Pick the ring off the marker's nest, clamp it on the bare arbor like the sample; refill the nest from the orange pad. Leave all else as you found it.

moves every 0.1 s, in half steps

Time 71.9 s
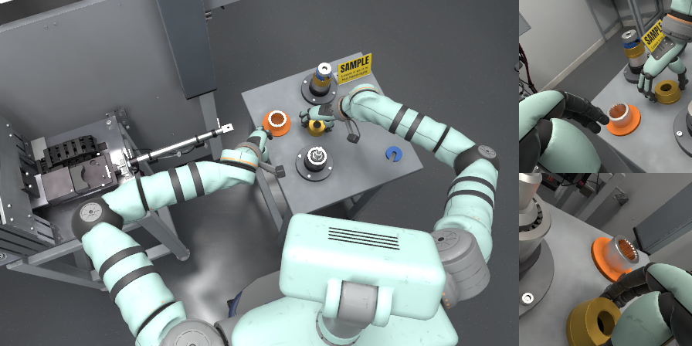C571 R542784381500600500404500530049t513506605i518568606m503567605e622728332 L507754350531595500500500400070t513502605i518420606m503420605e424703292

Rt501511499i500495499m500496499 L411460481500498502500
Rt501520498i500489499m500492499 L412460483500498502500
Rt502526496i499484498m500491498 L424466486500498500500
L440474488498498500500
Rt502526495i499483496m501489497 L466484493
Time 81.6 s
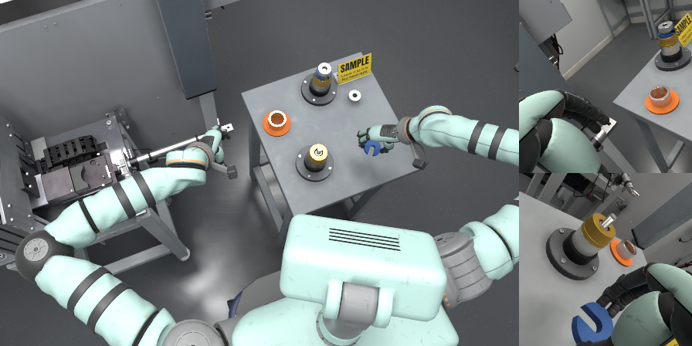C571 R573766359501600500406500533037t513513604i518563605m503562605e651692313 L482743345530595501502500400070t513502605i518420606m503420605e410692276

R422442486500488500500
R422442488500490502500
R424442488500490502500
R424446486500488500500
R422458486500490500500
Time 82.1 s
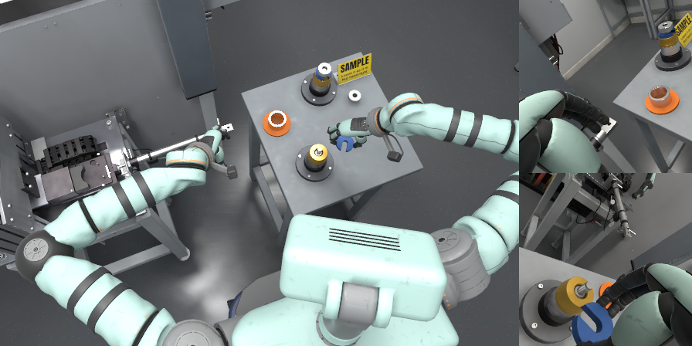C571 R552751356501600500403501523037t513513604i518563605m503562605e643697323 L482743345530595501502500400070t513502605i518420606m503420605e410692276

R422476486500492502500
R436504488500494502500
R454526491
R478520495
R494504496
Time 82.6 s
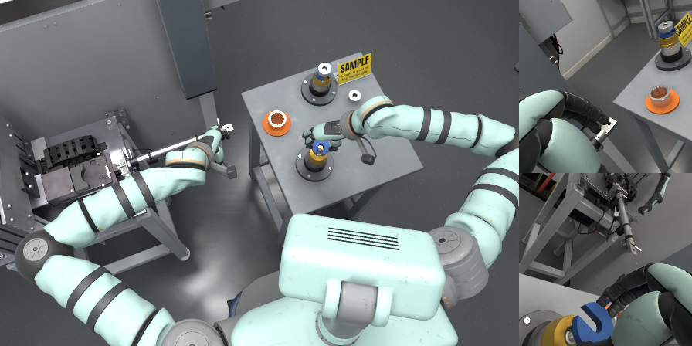C571 R540754354500600500402500520037t513513604i518563605m503562605e633706332 L482743345530595501502500400070t513502605i518420606m503420605e410692276

Rt500520496m501492498
hold
R500498500502500500500
R500508502
R500516500502500500500
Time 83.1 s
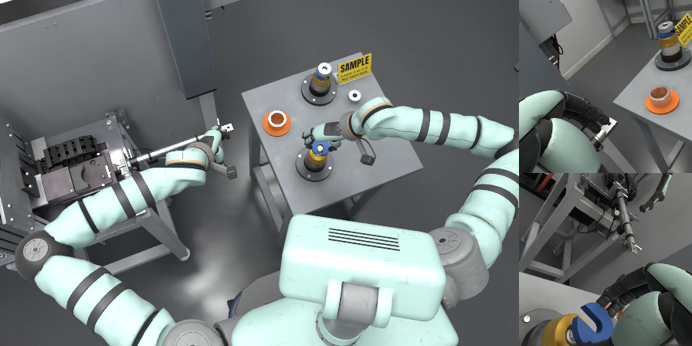C571 R540756354500600501402500520037t513513604i518563605m503562605e633707332 L482743345530595501502500400070t513502605i518420606m503420605e410692276

R500514500
R500510498
R500512496
R500518496
R500518498
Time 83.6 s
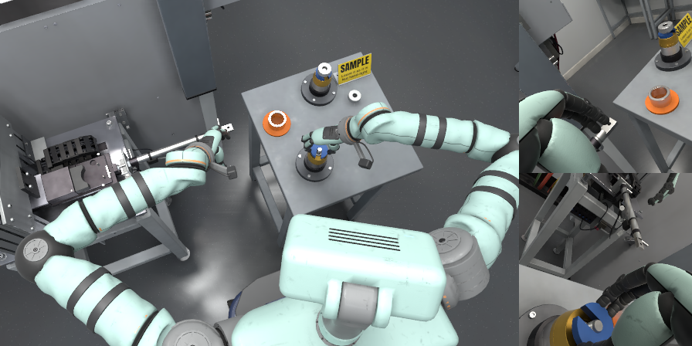C571 R540761354500600501402500520037t513513604i518563605m503562605e633710332 L482743345530595501502500400070t513502605i518420606m503420605e410692276

R500516498
R500510498
hold
hold
hold
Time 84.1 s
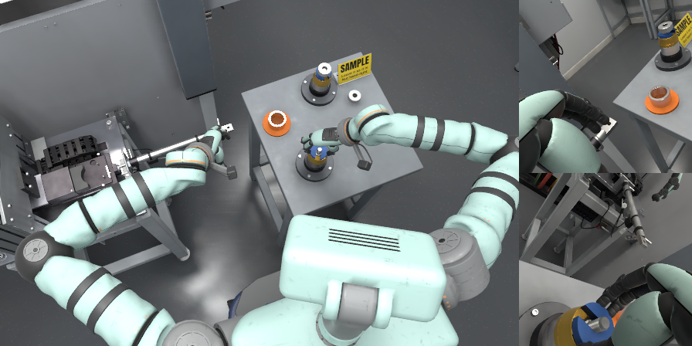C571 R540763354500600501402500520037t512513604i518563605m503562605e633711331 L482743345530595501502500400070t513502605i518420606m503420605e410692276

R500498498t501515498i499490499m500494499 L523512525502504502500
R500496498t500505500i500497500m500498500 L546526553502508506500
R500494498t500499500i500501500m500501500 L558534568502512508500
R502490500t500499500 L562538570502514508500
R506476508500498500500t500499500i500502500m500502500 L562536570502512508500
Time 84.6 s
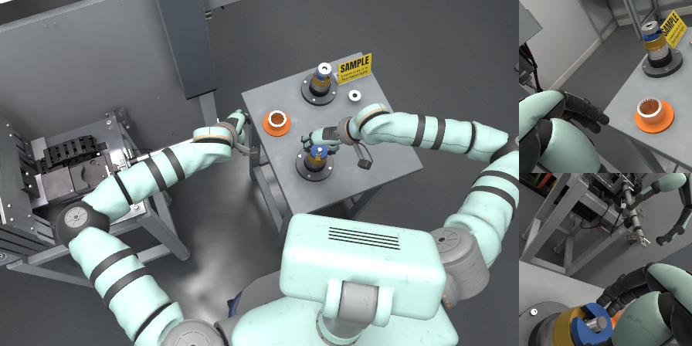C571 R540761355500600501402500519041t512510605i518564605m503564606e633711331 L495752361524597498492500400070t513502605i518420606m503420605e422698291

R513468520500494500500t500498500i500502500m500502500 L562534570504512508500
R529486545500490500500t500495500i500506500m500507500 L562536570504512508500
R542510567500484500500t500493500i500509500m500510500 L560538570504512508500
R548522576500482500500t500495500 L560540570504514508500
R550524580500482500500 L556542564504512508500
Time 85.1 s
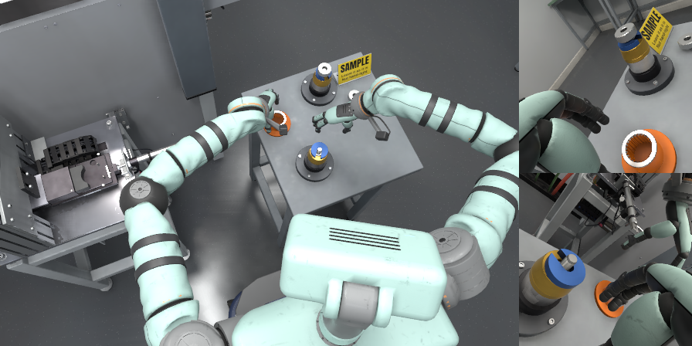C571 R550762371500600500400500507056t512504605i518573605m503573606e634709331 L511764381516599496479499402070t513502605i518420606m503420605e446706305

R548522580500482500500i500502500 L535548539504506504500
R548520578502482498500 L513552516
R546520575502482498500 L502532502
R548522578502482498500 L498510498502500500500
R548522580502482498500
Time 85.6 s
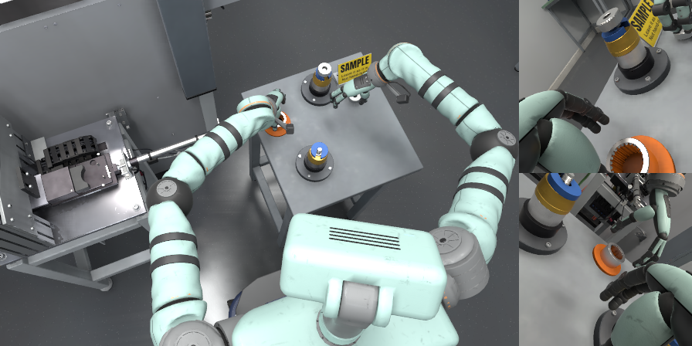C571 R562769392499600500400499491058t512504605i518574605m503574606e625715336 L515773385515599497477500403070t513502605i518420606m503420605e457712307

R546524573502482498500
R534530553502488496500 L500496496
R519532533502492496500
R508518512
R502502500
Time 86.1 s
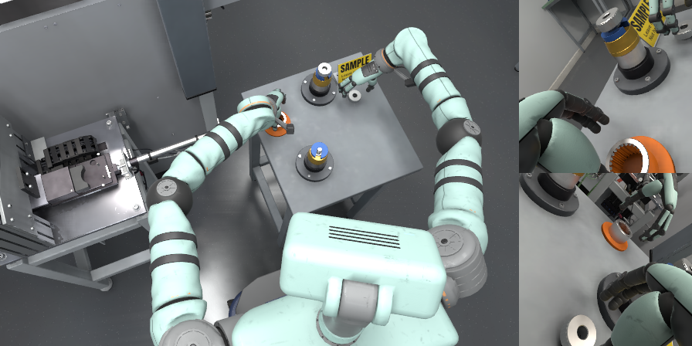C571 R570777405499600500402499480058t512504605i518574605m503574606e609718343 L515773385515599497477501403070t513502605i518420606m503420605e457712307

hold
hold
hold
hold
R496496496
R496496494
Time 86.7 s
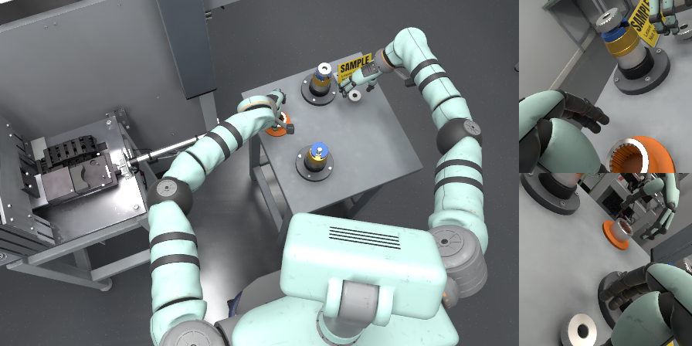C571 R570777405500600500402500480058t512504605i518574605m503574606e609718343 L515773385515599497477501403070t513502605i518420606m503420605e457712307

hold
hold
hold
R500512496t500504500i500495500m500495500 L498516496t500496500i500504500m500505500
R500528496 L498534494e516516499
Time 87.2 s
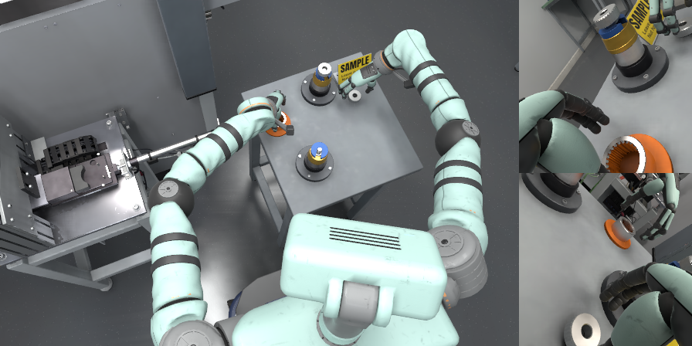C571 R570779405500600500402500480054t512505605i518572605m503572606e608719343 L515776385515599497477501403066t513501605i518422606m503422605e458713307

R500528498t500504500m500495500 L498534496t500496500i500504500e516516499
R498518496t500504500i500495500m500495500 L498524496t500497500i500504500m500505500
R498508496t500504500i500495500m500494500 L500512496t500496500i500504500m500505500
Rt500504500i500495500m500494500 L500500496i500504500m500505500
Rt500504500i500495500m500494500 Lt500496500i500504500m500505500
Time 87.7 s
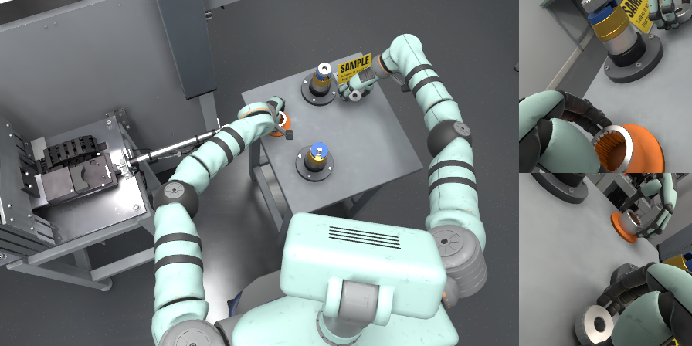C571 R570783405500600500402500480041t513511605i518565605m503564606e605721343 L515781385515599497477501403054t513495605i518428606m503429605e460716306

Rt500504500i500495500m500494500 Lt500497500i500504500m500505500
Rt500504500i500495500m500494500 Lt500496500i500504500m500505500
Rt500504500i500494500m500494500 Li500505500m500505500
Rt500505500i500494500m500494500 Lt500496500i500505500m500500499
Rt500500499i500497500m500499499 Lt500501500i500505500
Rt500508499i500496499m500497499 Lt500496500i500502500m500503500
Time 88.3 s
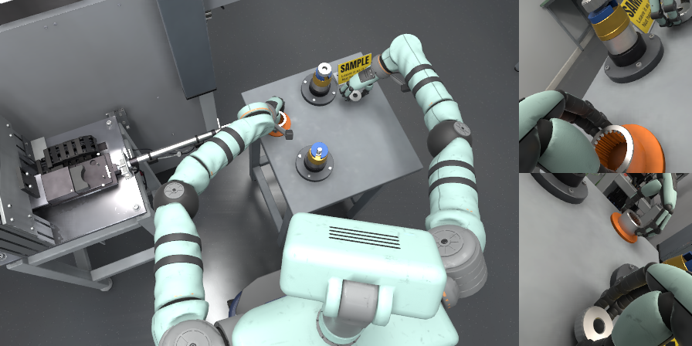C571 R570783405500600500402500480031t513514605i518558606m503557606e605721343 L515781385515599497477501403047t513492605i518433606m503433605e460716306

R500496494t501516497i499492498m501495498 Lt500489499i500506499m500506499
Rt501519496i499491497m501494498 Lt501481497i500511498m500508499
Rt501514497i499493498m500495498 Lt501480497i500512498
Rm500495498 Lt501479497i499513498m501509499
Ri500492498 Lt501480497
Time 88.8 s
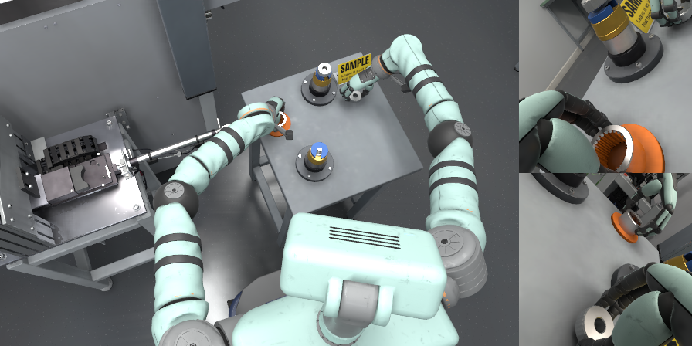C571 R570784405500600500402500480029t513516604i517558605m503557606e605721343 L515781385515599497477501403043t513490605i518434605m503434605e460716306

Rt501513498 L498492496m501509498
L500488496
R498492496 L500472496
R498486494 L500454496
R494472488500494500500 L498432496
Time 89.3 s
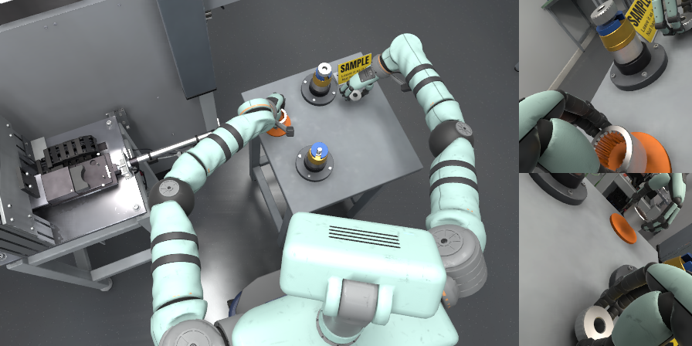C571 R570782405500600500402500479029t513516604i518558605m503557605e606721343 L515774385515599497477501403043t513491605i518435605m503434606e458713307

R491462480500488500500 L498412494
R483460467500478500500 L496400494
R477464457500468500500t501515497i499491498m501494498 L490400492e478444505
R475466453500464500500t501517496i499490497 L467412483500496500500e460446495
R475466453500464500500t501519496i499489497m500493498 L441428472500492500500e440456484
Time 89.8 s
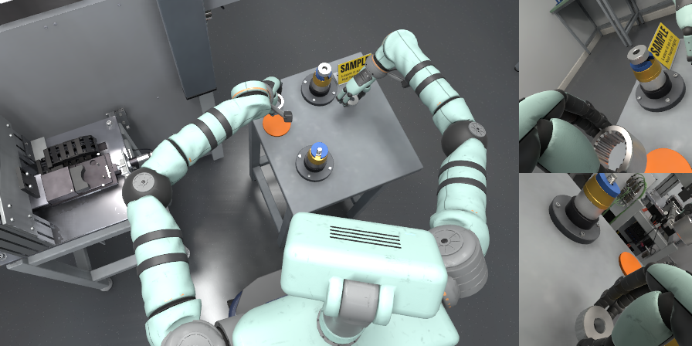C571 R565773396500600501411501455029t513516604i518558605m504557605e611718342 L510750383515599498480501402043t513491605i518435605m503434605e449699307

R471466453498464500500 L421454466498488500500
R473468453498464500500 L409482459498486500500
R473466455500464500500 L405494459500486500500
R473466455500464500500 L405496459498486500500
R473466453498464500500e490484510 L405496457498486500500
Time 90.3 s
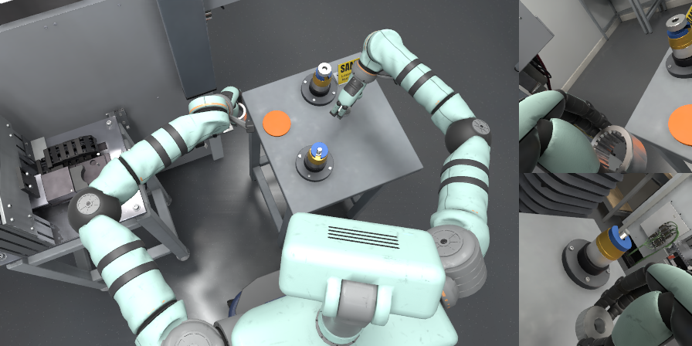C571 R558766385501600501429501430028t513516604i518558605m503557606e613716342 L488747374515599500491501400043t513491605i518435605m503434605e428694296

R473468453498464500500e488482510 L405496457498486500500
R473466455498464500500 L403496459498486500500
R473466455498464500500 L403496459500486500500
R473468453498464500500 L405498457500486500500
R475466453498464500500 L405496459498486500500
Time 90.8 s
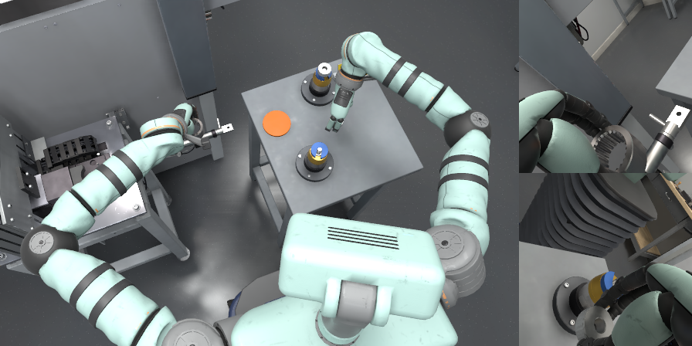C571 R551757372501600501460501408028t513516604i518558605m503557606e610711345 L459746362516599502506501400043t513491605i518435605m503434605e411692279

R475466455500464500500 L405496459498486500500e464484441
R473468455500464502500 L407496459498486500500e468482439
R472470451498464500500 L407496459500486500500e472486439
R472476449498468500500 L407496459500486502500
R472496447498478500500 L407496459498486502500
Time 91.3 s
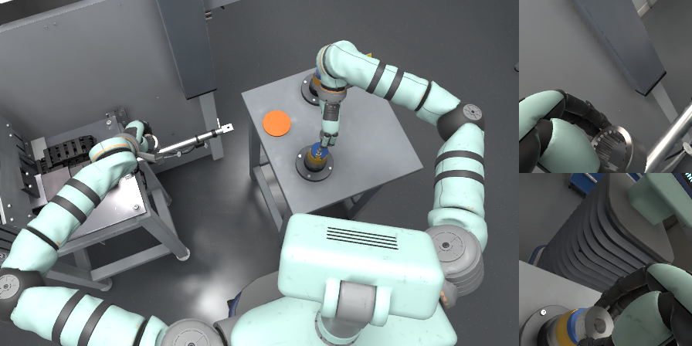C571 R543750359500600501491501400028t513516604i518558605m503557606e606707347 L433747351515599504519501402043t513491605i518435605m503434605e402688261

R472510451 L409494461500486500500
R485510470 L409496459500486500500
L409494459500486500500
R502496498 L411494461500486500500
L415498463498486502500
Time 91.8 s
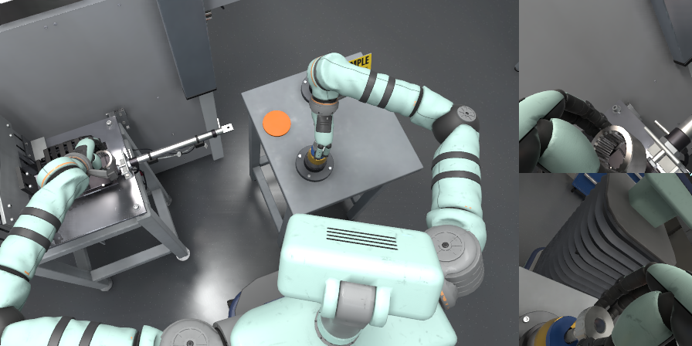C571 R540752354500600500492500400028t513516604i518558605m503557606e604709347 L407746340515599506532501405043t513491605i518435605m503434605e399685245

L435510470498490502500
L461520481500494500500
R502498498 L480514489
hold
hold
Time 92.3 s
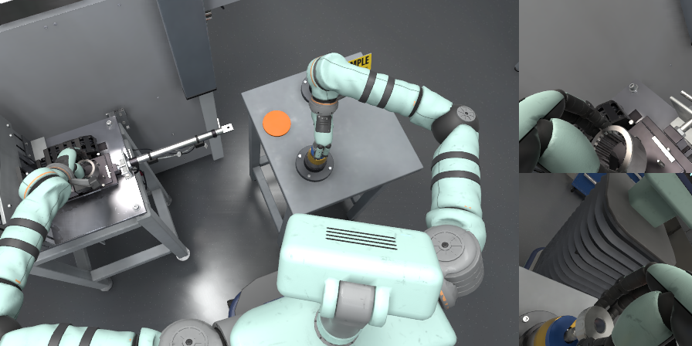C571 R540752354500600500492500400028t513516604i518558605m503557606e604710347 L399750337515599506536500407043t513491605i518435605m503434605e399685241

hold
hold
Rt500518495m501493497
R504498500 L506494500
R506498500 L508494500
hold
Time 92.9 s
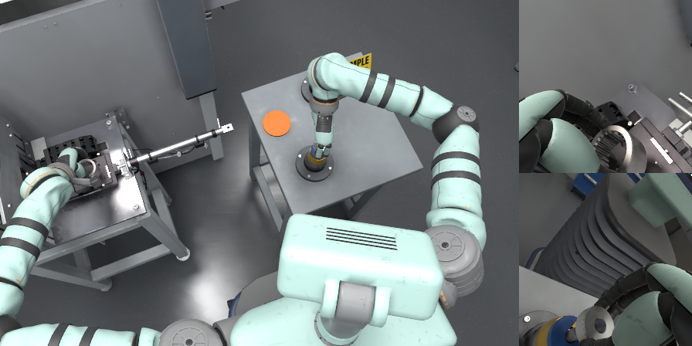C571 R540753354500600500492500400028t512516604i518558605m503557605e604710347 L400750337515599506536500407043t513491605i518435605m503434605e399685241

hold
hold
R502508498500484500500
R502516498500464500500
R502510498502436500500t501517497i500490497e454484513
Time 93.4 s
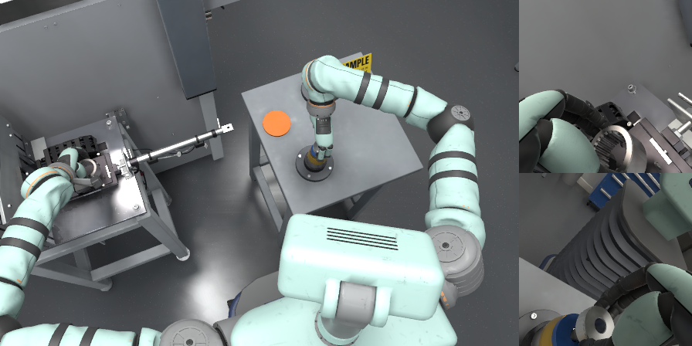C571 R540755354500600500512500401028t512516604i518558605m503557605e602710348 L400750337515599506536500407043t513491605i518435605m503434605e399685241

R502502498502408500500e441446520
R502496500500396500500e437428520
R502494500500394500500e442432514
R502494498500394500500t501517496m501494498e454448509
R504496500502402498500
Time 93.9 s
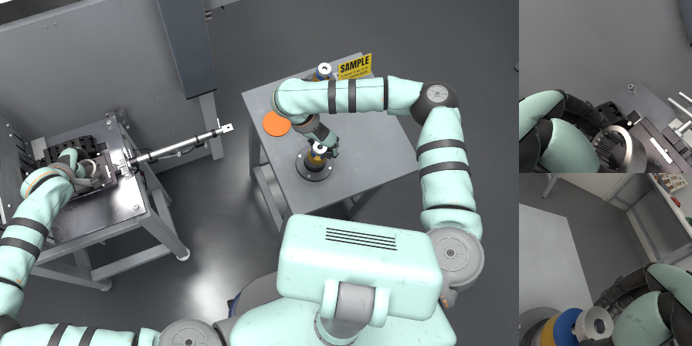C571 R540756354500600500590500456028t512516604i519557605m503557605e588695352 L400750337515599506536500407043t513491605i518435605m503434605e399685241

R502498500500438500500
R502502500
R504504498502498500500
R502504498502508500500
R500502496500544500500t502516497
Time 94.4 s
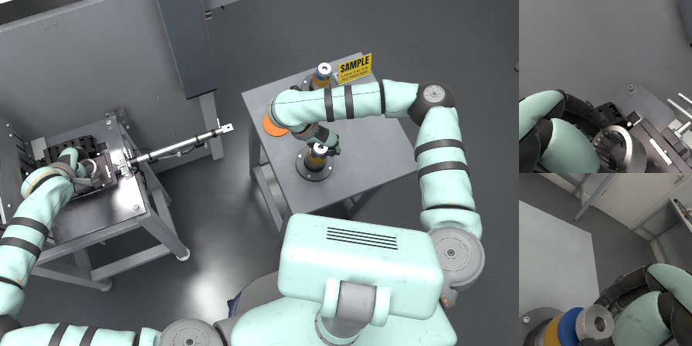C571 R541757354500600501594500466028t512517604i519558605m504558605e586695352 L400750337515599506536500407043t513491605i518435605m503434605e399685241

R502500496500582500500
R502500496500600500500
R502500496500604502500 Li500512498m500509497
R502500496500604502500
R502500496500602502500
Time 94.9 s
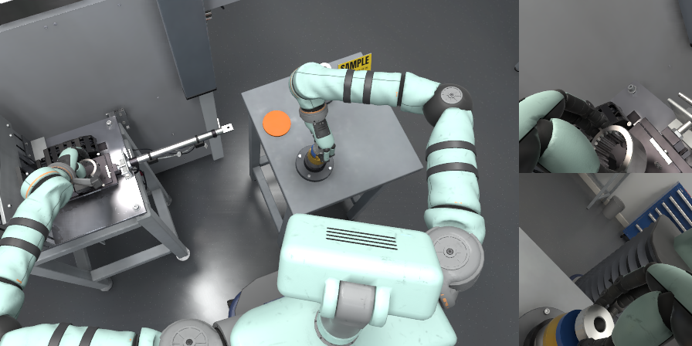C571 R540757354500600501529501404028t512516604i519557605m504557605e595695351 L400750337515599506536500407043t513491605i518435605m503435605e399685241

R500498496500602502500
R500500498500604500500
R500500498498604502500
R502500498498602502500t503517497i498491498m500495499
R502500498500602502500
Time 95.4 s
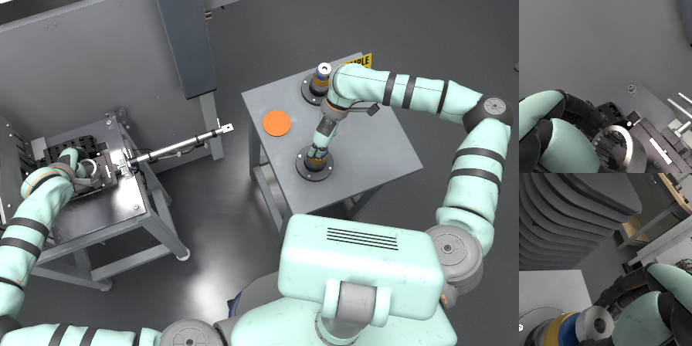C571 R540757354501600501438501422028t512516604i518557605m504557605e614696345 L400750337515599506536500407043t513491605i518435605m503435605e399685241

R500500498500604502500e567482466
R502500498500604502500
R502500500500602502500
R502500500500594502500
R502500498500588502500
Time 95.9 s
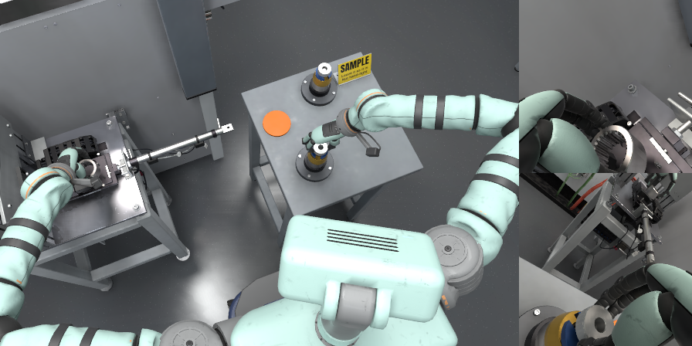C571 R540757354502600501400502504028t513517605i518558605m503558606e628689337 L400750337515599506536500407043t513491605i518435605m503435605e399685241

R502502496500586502500
R502502496500586502500e508528496
R502500496500592502500
R502500498502598502500t505515496m500493497
R502500498502602502500
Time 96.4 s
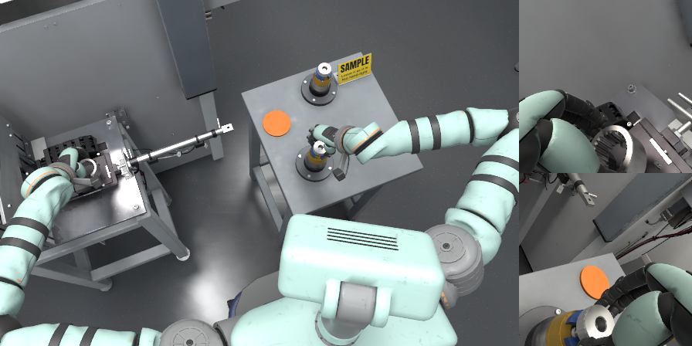C571 R540757355501600500431501573028t512517605i518559605m503558606e628694338 L400750337515599506536500407043t513491605i518435605m503435605e399685241

R502500498502604502500
R502500498502602500500
R502500496502602500500
R500498496502586500500t501514497i499488497m501493499
R500498498502546498500
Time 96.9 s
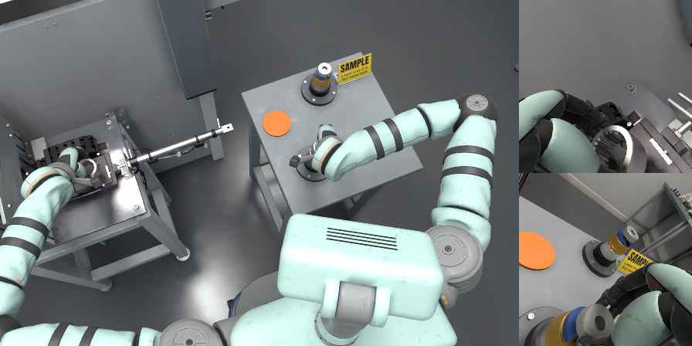C571 R540757355500600500520500598028t514517604i517559605m503558606e608698348 L400750337515599506536500407043t513491605i518435605m503435605e399685242

hold
hold
hold
R500500496500498500500t500509498i500493498m501496498
R500500496500492500500t500502500i500499500m500499500
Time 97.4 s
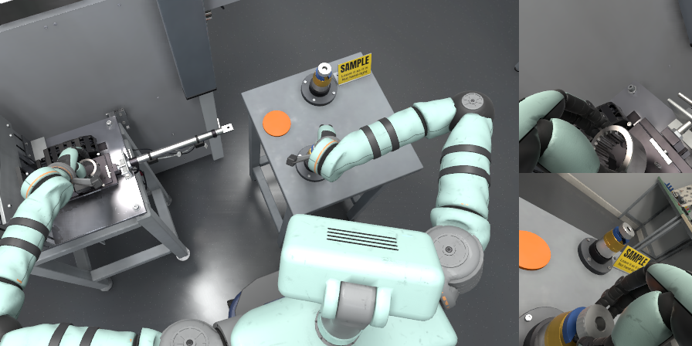C571 R540757355501600501521499598029t513517604i518559605m503558606e606697348 L400750337515599506536500407043t513491605i518435605m503435605e399685241

R500500496500482500500t500499500i500501500m500501500
R500500496500468502500t500498500i500501500m500501500
R500500496498438502500t500498500i500502500m500502500e563510476
R500498498498408500500t500497500i500502500m500502500
R502496498500392500500t500496500i500505500m500507499
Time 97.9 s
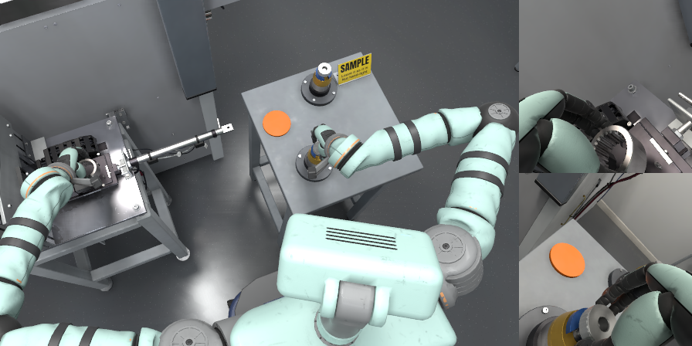C571 R539758354501600499465501594035t513514604i518562606m503562606e618699343 L400750337515599506536500407043t513491605i518435605m503435605e399685241

R504496496500390502500t500498500m501506499
R504496496500394502500m501504499
R502496498500398502500i500501500m501500500
R500496500498402502500t499500500
R500496502498406502500
